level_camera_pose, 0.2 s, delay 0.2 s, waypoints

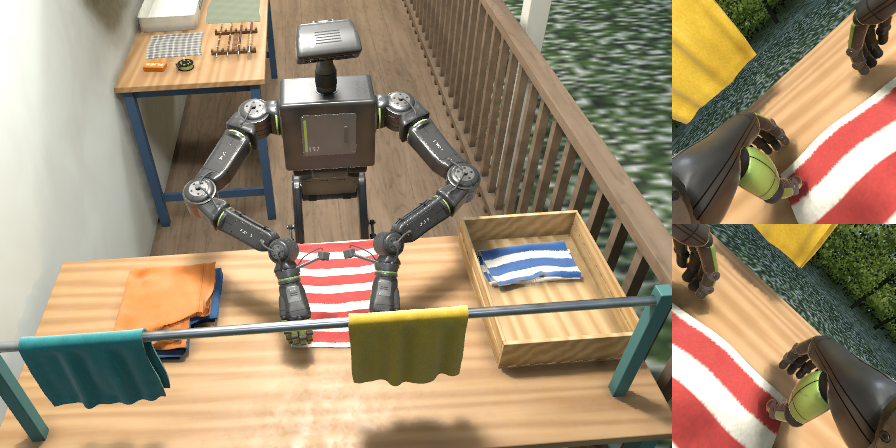R -120 1269 1011, 5 99 -15, 23 -15 -96, 46, tips 15 16 124, 21 77 125, 4 77 125, -13 78 122, -27 80 110. L 69 1269 1024, -5 99 -14, 11 15 98, 46, tips 15 -16 124, 21 -77 125, 4 -77 125, -12 -78 122, -27 -80 109. Base. Camera 2119, -2 66 75, 100 3 0
R470817503505599485523485404046t500500500i500500500m500500500r500500500l500500500 L517817506495599486511515598046t500500500i500500500m500500500r500500500l500500500 B500500500

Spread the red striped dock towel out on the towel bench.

R470823502505599485522485404046 L517822505495599486511515598046m500500499
